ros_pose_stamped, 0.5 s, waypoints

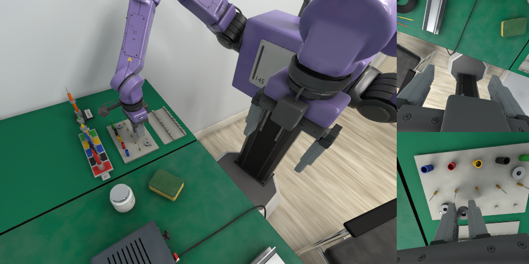R 482 -286 53, 0 0 -100, -9 -100 0, 20. L 431 137 340, 0 0 -100, 0 -100 0, 94. Base. Camera 692 182 600, -51 -44 -74, -71 70 7
right_pose: {position: {x: 0.4816, y: -0.2862, z: 0.0532}, orientation: {x: 0.999, y: -0.045, z: -0.002, w: 0.001}}
right_gripper: {position: 0.0200}
left_pose: {position: {x: 0.4312, y: 0.1370, z: 0.3400}, orientation: {x: -1.000, y: 0.000, z: 0.000, w: 0.000}}
left_gripper: {position: 0.0940}
base: {forward: 0.0000, left: 0.0000, turn_left: 0.000}

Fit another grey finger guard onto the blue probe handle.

right_pose: {position: {x: 0.5444, y: -0.3150, z: 0.1340}, orientation: {x: 0.998, y: -0.067, z: 0.000, w: 0.000}}
right_gripper: {position: 0.0151}
left_pose: {position: {x: 0.4310, y: 0.1371, z: 0.3401}, orientation: {x: -1.000, y: 0.000, z: 0.000, w: 0.000}}
base: {forward: 0.0001, left: 0.0000, turn_left: 0.000}
